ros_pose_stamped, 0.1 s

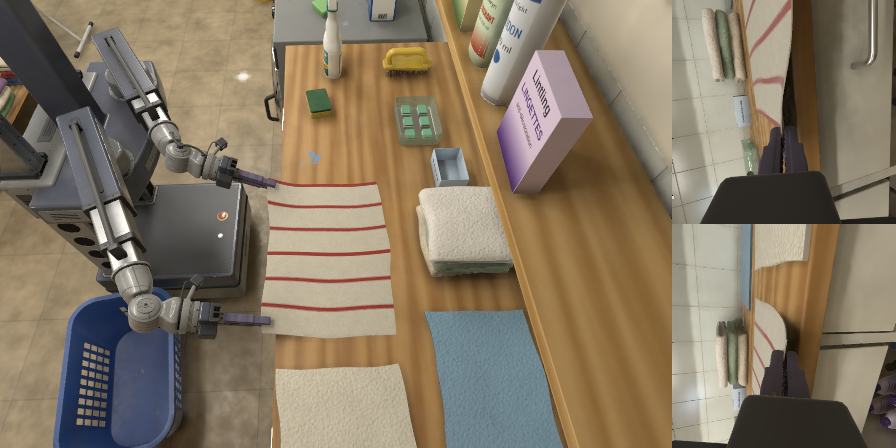R 518 -643 905, 94 0 -34, -34 0 -94, 2. L 517 -273 905, 93 -14 -35, -35 0 -94, 2. Camera 660 -924 1769, 2 52 -86, 100 -4 0
right_pose: {position: {x: 0.5182, y: -0.6432, z: 0.9052}, orientation: {x: -0.577, y: 0.580, z: -0.405, w: 0.407}}
right_gripper: {position: 0.0020}
left_pose: {position: {x: 0.5171, y: -0.2728, z: 0.9045}, orientation: {x: -0.551, y: 0.607, z: -0.442, w: 0.363}}
left_gripper: {position: 0.0021}

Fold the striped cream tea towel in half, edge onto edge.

right_pose: {position: {x: 0.5183, y: -0.6430, z: 0.9057}, orientation: {x: -0.578, y: 0.581, z: -0.404, w: 0.407}}
right_gripper: {position: 0.0000}
left_pose: {position: {x: 0.5169, y: -0.2727, z: 0.9056}, orientation: {x: -0.551, y: 0.608, z: -0.442, w: 0.364}}
left_gripper: {position: 0.0000}
